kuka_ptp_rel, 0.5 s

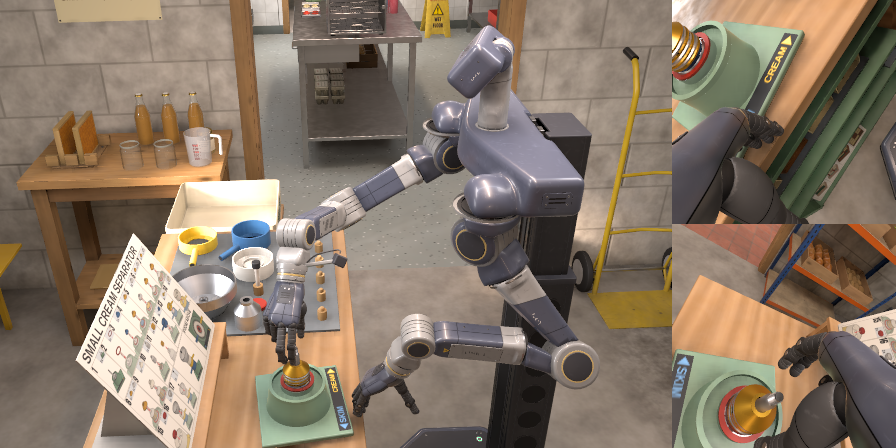R joints -12 64 -58 66 60 -68 -9, 462 211 177, -3 2 -100, 27 96 1, 72, tips 15 3 125, 24 90 125, 6 90 125, -10 40 66, -22 39 60. L joints -40 -39 47 126 37 -75 -21, 264 256 38, -23 6 -97, -89 39 23, 96, tips 15 12 123, 21 -106 124, 4 -106 125, -13 -107 122, -28 -104 102. Torso joints 619. Base. Camera 380 1322 1093, -1 -87 -49, -100 2 -2

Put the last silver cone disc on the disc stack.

R: PTP_REL {A1 18.94, A2 -5.01, A3 -0.11, A4 16.48, A5 2.60, A6 -8.11, A7 -5.49}
R: GRIP(72.5)
L: PTP_REL {A1 0.01, A2 -0.02, A3 0.11, A4 -0.02, A5 0.12, A6 -0.02, A7 -0.09}
